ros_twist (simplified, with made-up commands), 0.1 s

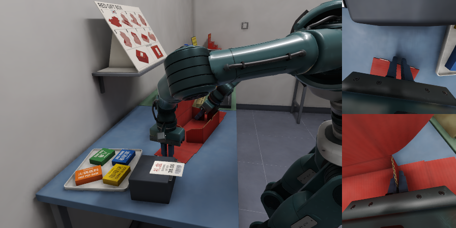R 525 -96 18, 62 5 -78, 9 -100 0, 2. L 456 271 13, 3 0 -100, 98 17 3, 12. Base. Camera 67 801 453, 53 -76 -38, -83 -55 -4

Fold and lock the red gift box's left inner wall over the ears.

right_twist: {linear: {x: 0.000, y: 0.000, z: 0.000}, angular: {x: 0.00, y: 0.00, z: 0.00}}
right_gripper: {position: 0.000}
left_twist: {linear: {x: 0.000, y: -0.002, z: 0.025}, angular: {x: -0.05, y: 0.06, z: -0.01}}
left_gripper: {position: 0.012}
cmd_vel: {linear: {x: 0.000, y: 0.000}, angular: {z: 0.00}}
